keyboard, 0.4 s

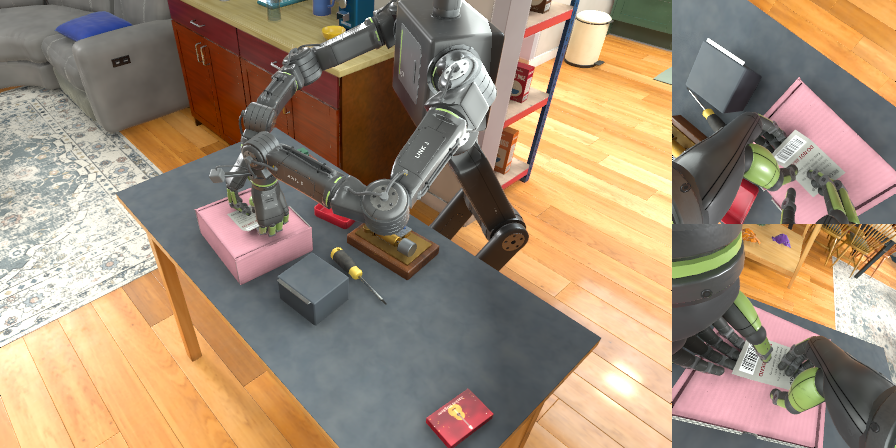R -215 800 1016, 29 95 -5, -87 24 -44, 29, tips 15 24 125, 21 69 125, 4 67 124, -12 68 121, -27 72 109. L -198 791 955, -29 76 59, -34 -65 67, 30, tips 15 -24 124, 21 -69 125, 4 -69 125, -12 -70 122, -27 -72 109. Base. Camera 898, -1 65 76, 100 1 0

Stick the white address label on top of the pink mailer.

R> d6 f1 s8 z3 middle 0 2 1 ring 0 2 1
